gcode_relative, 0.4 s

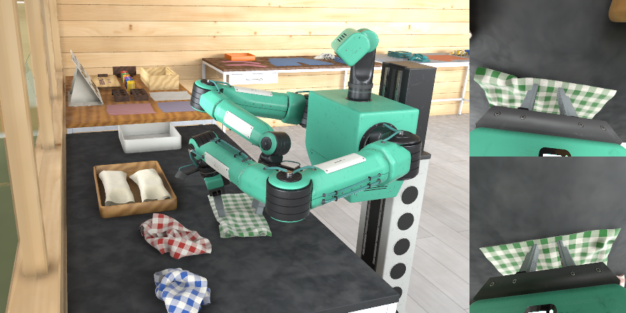R 395 35 21, 22 -3 -98, 13 99 0, 39. L 509 18 22, -22 3 -97, -14 -99 0, 40. Base. Camera 896 1266 649, -31 -89 -33, -95 32 2

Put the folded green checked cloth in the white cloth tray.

T1 G91 G1 X-0.2 Y0.2 Z-5.7
T2 G91 G1 X-0.5 Y-0.1 Z-6.0 A0.0 B0.0 C0.0 S37.5
